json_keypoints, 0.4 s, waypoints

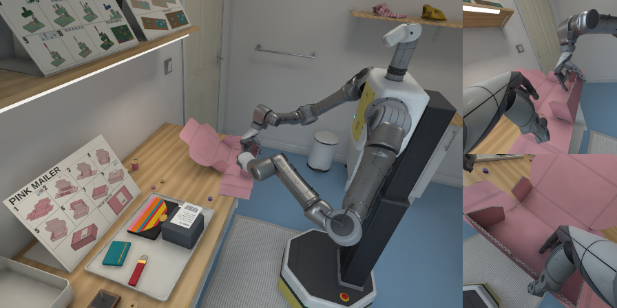R 566 -42 33, -37 7 -93, 89 30 -33, 48, tips 11 4 133, 15 89 138, 7 47 75, -11 44 67. L 548 177 102, 11 -47 -88, -70 59 -40, 28, tips 15 -20 122, 16 -81 124, 7 -47 80, -11 -43 71. Base. Camera 378 1204 851, 20 -81 -55, -96 -28 7
{"right": {"points": [610.3, -50.6, 144.6, 536.0, -52.5, 44.4, 596.7, -32.2, 22.1], "thumb": [11.0, 4.1, 133.5], "index": [15.4, 88.9, 138.4], "middle": [6.8, 47.1, 75.2], "ring": [-10.8, 44.4, 66.9]}, "left": {"points": [535.0, 234.0, 207.2, 530.7, 191.5, 92.5, 564.6, 163.2, 111.9], "thumb": [14.6, -19.6, 122.3], "index": [16.4, -81.5, 123.5], "middle": [6.6, -46.8, 80.3], "ring": [-10.9, -43.3, 71.4]}, "base": [0.0, 0.0, 0.000]}

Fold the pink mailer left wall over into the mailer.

{"right": {"points": [612.8, -50.6, 128.7, 535.1, -51.9, 31.7, 591.9, -33.1, 7.4], "thumb": [11.3, 11.8, 134.4], "index": [16.4, 100.6, 137.2], "middle": [6.8, 47.2, 70.6], "ring": [-10.8, 45.9, 62.7]}, "left": {"points": [470.9, 221.6, 199.4, 494.4, 198.6, 81.5, 532.0, 177.6, 102.9], "thumb": [14.3, -19.8, 122.2], "index": [16.0, -81.4, 123.5], "middle": [6.6, -47.5, 80.0], "ring": [-10.9, -43.6, 70.9]}}
